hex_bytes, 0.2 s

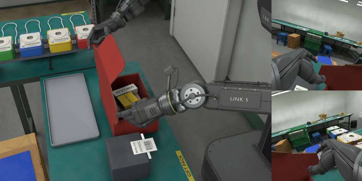R -141 664 1021, -15 57 -81, -98 0 19, 29, tips 13 11 105, 13 68 105, 5 37 62, -8 33 55, -18 33 50. L -31 649 684, -56 57 59, 73 0 69, 29, tips 13 -11 105, 12 -68 106, 5 -36 62, -8 -34 55, -18 -33 50. Base. Camera 852, -1 65 76, 100 1 0

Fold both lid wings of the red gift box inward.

7F58067FE800800800A2D80080080080080080080080080080080080080080080080B7FF810800800800A51800800800800800800800800800800800800800800800800800800
